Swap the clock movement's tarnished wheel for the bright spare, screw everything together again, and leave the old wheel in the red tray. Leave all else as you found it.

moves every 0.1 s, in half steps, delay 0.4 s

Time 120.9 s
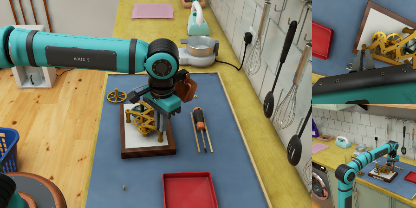C537 R505650416500600500428500570010

R498500500500362500500
R498500500500362500500
R498500499500362500500
R498500499500360500500
R497500500500368500508
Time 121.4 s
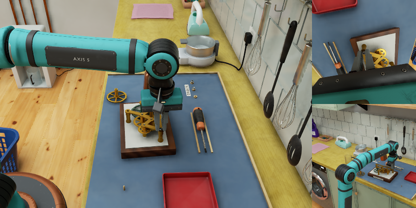C537 R505650416500600500405500470010

R497500500500404500500
hold
hold
hold
R498498501
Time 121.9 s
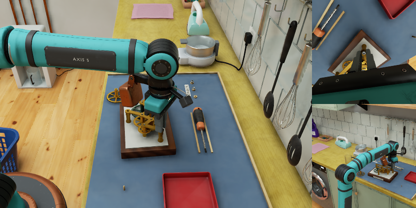C537 R505650416500600501467501406018

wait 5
R499498502
hold
hold
hold
hold
R498498501500546500500
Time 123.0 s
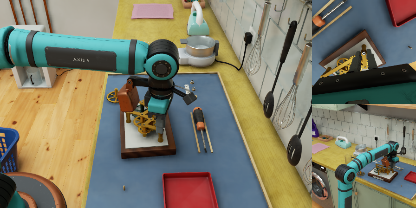C537 R505651416500600500474500403018

R498498501500592500500
R498498499500632500500
R497498499500642500500
R497496500500646500500
R497496500500646500500
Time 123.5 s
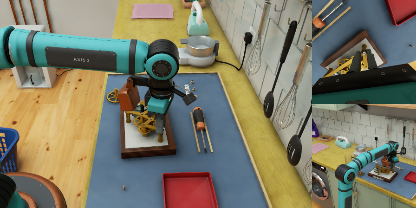C537 R505651416500600500456500410018

R497498501500648500500
R498498501500646500500
R498498500500646500500
R498498500500646500500
R498498501499648498500
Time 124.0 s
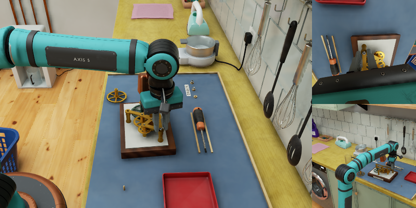C537 R505650416500600500400500491018

R498498501499648498500
R497498500499646499500
R497498500500646500500
R498498499500646500500
R498498500500646500500
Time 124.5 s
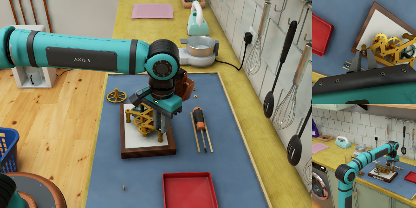C537 R505651416500600500443500582018

R498496500500646500500
R498498500500646498500
R498498501499648498500
R498498501500648500500
R499498501500648500500
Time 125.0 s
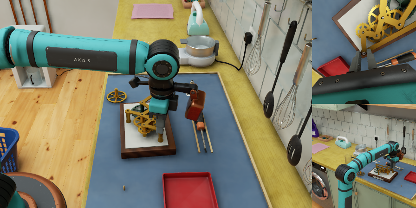C537 R505651416500600500541500591018

R497498501499646502500
R498498499499646502500
R498496500500646500500
R498498500500646500500
R498498501500646500500
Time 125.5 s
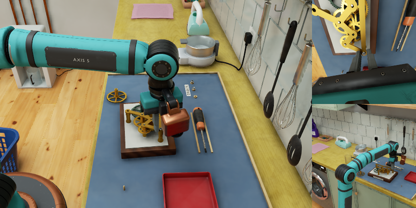C537 R505651416500600500600500509018

R498498501500646500500
R499498501500640500500
R497498500500600500500
R497498501500556500500
hold
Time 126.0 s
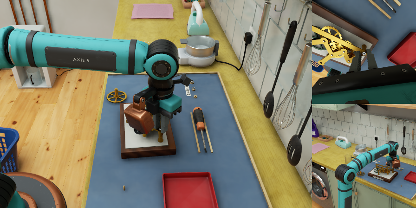C537 R505651416500600500558500419018

hold
hold
R498496500
hold
hold
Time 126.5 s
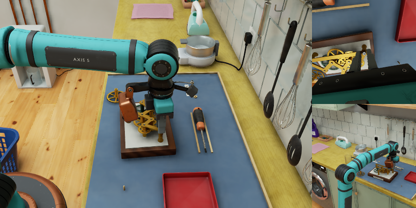C537 R505651416500600500517500401018

hold
R498496500
hold
hold
R498498500500500500490
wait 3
R498498500500474500497
R498498500500430500500
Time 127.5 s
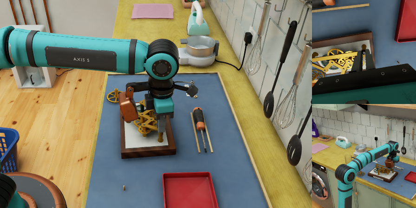C537 R505650416500600500517500402010

R498498500500388500500
R498498499500364500500
R497498501500356500500
R497498500500354500500
R497498500500352500500
R498498501500352500500
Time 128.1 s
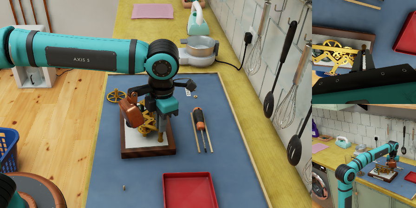C537 R505650416500600500562500422009

R498498501500352500500
R498498500500354500500
R498498500500354498500
R498498499501354498500
R498498499501354498500
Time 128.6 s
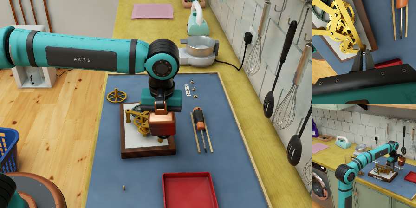C537 R505650416500600500599500515009

R499498499500354500500
R498498501500354500500
R498498501500352500500
R498498500502352500500
R498498500502352500500
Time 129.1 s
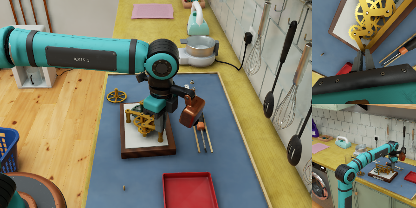C537 R505650416500600500537500593009

R498498500502354500500
R498498499500354500500
R499498502500354500500
R498498501500354500500
R498498501500354500500
